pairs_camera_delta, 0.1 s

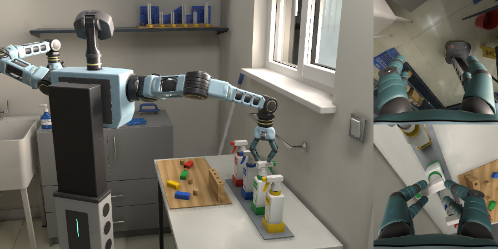R 311 132 1631, 0 96 28, -97 -7 24, 31, tips 18 -24 131, 19 24 131, -19 24 131, -19 -24 131. L -686 -194 2110, 0 96 28, 95 8 -30, 112, tips 19 66 131, 19 -66 131, -19 -66 131, -19 66 131. Base. Camera 840, 0 -96 -28

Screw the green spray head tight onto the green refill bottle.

R: position x=+0 y=+0 z=+0 rotation rx=-0.2 ry=-34.5 rz=-10.1 grip=+1 thumb thumb_x=+0 thumb_y=+1 thumb_z=+0 index index_x=+0 index_y=-1 index_z=+0 middle middle_x=+0 middle_y=+0 middle_z=+0 ring ring_x=+0 ring_y=+0 ring_z=+0 | L: position x=+0 y=+0 z=+0
